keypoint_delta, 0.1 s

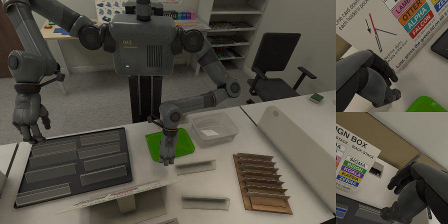R -383 487 395, 1 100 0, 7 0 -100, 40, tips 17 18 124, 26 74 124, 6 75 125, -13 40 66. L 26 710 468, -6 97 22, -4 -22 97, 15, tips 17 -31 124, 25 -63 124, 6 -63 125, -14 -63 121. Base. Camera 814, 5 68 73, 100 -7 0

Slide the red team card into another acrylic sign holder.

R500500500500500496499500505t500499500i500500500m500499500r500500500 L552496513505502499504502489t500499500i500500500m500500500r500500500 B500500500
